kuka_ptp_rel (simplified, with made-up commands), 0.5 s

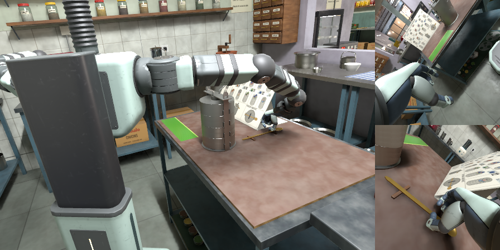R joints 92 76 43 50 14 -59 -103, 417 -572 815, -5 21 -98, 88 48 6, 11, tips 14 22 91, 14 56 92, 5 36 62, -8 34 55. L joints 127 73 57 104 58 -32 -118, 440 306 974, -1 -1 -100, -38 93 0, 39, tips 13 -4 105, 12 -75 105, 5 -37 62, -8 -34 55. Torso joints 718. Base. Camera -610 -372 1268, 92 15 -37, 12 -99 -9

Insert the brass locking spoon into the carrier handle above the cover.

R: PTP_REL {A1 -8.17, A2 -1.73, A3 4.16, A4 -2.94, A5 -6.02, A6 -0.69, A7 3.33}
R: GRIP(11.7)
L: GRIP(39.5)
